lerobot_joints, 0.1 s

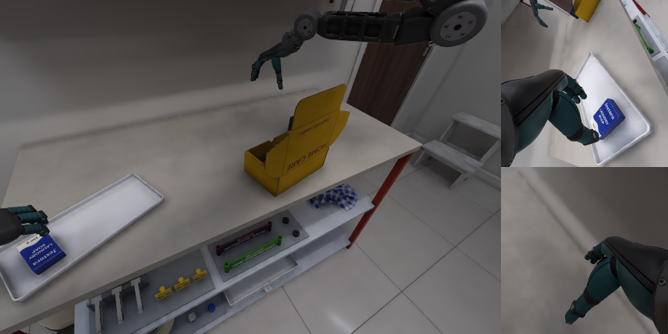R joints -56 15 10 143 10 -49 14, 256 -295 1055, 3 4 -100, 100 -9 2, 96, tips 15 -12 123, 21 106 124, 4 106 125, -13 107 122. L joints 46 69 -98 66 -13 50 12, 410 470 944, 45 -13 -88, 17 98 -6, 66, tips 15 -6 124, 21 -87 126, 4 -87 126, -12 -87 122. Torso joints 621. Base. Camera -74 460 1359, 33 -67 -66, -88 -48 5
{"right_j1.pos": -56.3, "right_j2.pos": 15.2, "right_j3.pos": 10.0, "right_j4.pos": 142.6, "right_j5.pos": 10.4, "right_j6.pos": -48.8, "right_j7.pos": 14.4, "right_grip.pos": 100, "right_thumb_x.pos": 14.9, "right_thumb_y.pos": -12.0, "right_thumb_z.pos": 123.1, "right_index_x.pos": 21.1, "right_index_y.pos": 105.6, "right_index_z.pos": 124.2, "right_middle_x.pos": 3.9, "right_middle_y.pos": 106.3, "right_middle_z.pos": 125.3, "right_ring_x.pos": -12.6, "right_ring_y.pos": 106.7, "right_ring_z.pos": 121.6, "left_j1.pos": 45.6, "left_j2.pos": 69.5, "left_j3.pos": -98.4, "left_j4.pos": 65.7, "left_j5.pos": -13.1, "left_j6.pos": 50.5, "left_j7.pos": 12.4, "left_grip.pos": 68, "left_thumb_x.pos": 14.9, "left_thumb_y.pos": -6.4, "left_thumb_z.pos": 124.4, "left_index_x.pos": 21.4, "left_index_y.pos": -87.3, "left_index_z.pos": 125.7, "left_middle_x.pos": 3.7, "left_middle_y.pos": -86.9, "left_middle_z.pos": 125.5, "left_ring_x.pos": -12.4, "left_ring_y.pos": -87.0, "left_ring_z.pos": 121.8, "t1.pos": 621.2, "forward.pos": 0.0, "left.pos": 0.0, "turn_left.pos": 0.0}

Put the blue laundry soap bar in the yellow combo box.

{"right_j1.pos": -56.3, "right_j2.pos": 15.2, "right_j3.pos": 10.0, "right_j4.pos": 142.6, "right_j5.pos": 10.4, "right_j6.pos": -48.9, "right_j7.pos": 14.4, "right_grip.pos": 100, "right_thumb_x.pos": 14.9, "right_thumb_y.pos": -12.0, "right_thumb_z.pos": 123.1, "right_index_x.pos": 21.1, "right_index_y.pos": 105.6, "right_index_z.pos": 124.3, "right_middle_x.pos": 3.9, "right_middle_y.pos": 106.3, "right_middle_z.pos": 125.3, "right_ring_x.pos": -12.6, "right_ring_y.pos": 106.7, "right_ring_z.pos": 121.6, "left_j1.pos": 45.3, "left_j2.pos": 69.2, "left_j3.pos": -98.1, "left_j4.pos": 64.7, "left_j5.pos": -12.4, "left_j6.pos": 50.6, "left_j7.pos": 12.5, "left_grip.pos": 68, "left_thumb_x.pos": 15.0, "left_thumb_y.pos": -5.8, "left_thumb_z.pos": 124.4, "left_index_x.pos": 21.4, "left_index_y.pos": -87.4, "left_index_z.pos": 125.7, "left_middle_x.pos": 3.7, "left_middle_y.pos": -86.8, "left_middle_z.pos": 125.5, "left_ring_x.pos": -12.4, "left_ring_y.pos": -87.2, "left_ring_z.pos": 121.8, "t1.pos": 621.2, "forward.pos": -0.1, "left.pos": -0.2, "turn_left.pos": 0.0}
